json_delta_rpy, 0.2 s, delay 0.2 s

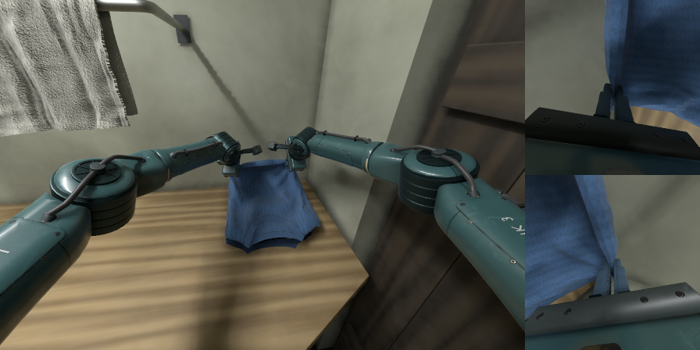R 783 -163 944, 74 6 -67, 67 5 74, 6. L 770 33 938, 73 -8 -68, -67 8 -73, 8. Base. Head -5 30. Camera 119 -8 1276, 86 -7 -50, -9 -100 0

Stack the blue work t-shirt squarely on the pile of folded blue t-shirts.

{"right": {"position": {"x": -0.1, "y": 0.1, "z": -11.5}, "grip": 0.00}, "left": {"position": {"x": -0.1, "y": -0.2, "z": -11.6}, "grip": 0.06}}
